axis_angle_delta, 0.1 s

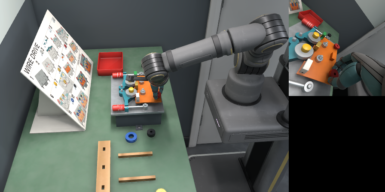R 400 72 928, 0 0 -100, -36 -93 0, 19, tips 14 24 104, 20 55 105, 5 55 105. Base. Camera 507 832 1583, -6 -75 -66, -100 8 0

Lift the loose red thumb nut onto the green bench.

position: 0.0 0.0 0.2; rotation: -0.01 0.00 1.00 41.0; gripper: 0.4; thumb: 0.1 1.9 -0.6; index: -0.1 -0.9 -0.2; middle: 0.0 -0.9 -0.3
base: 0.0 0.0 0.0
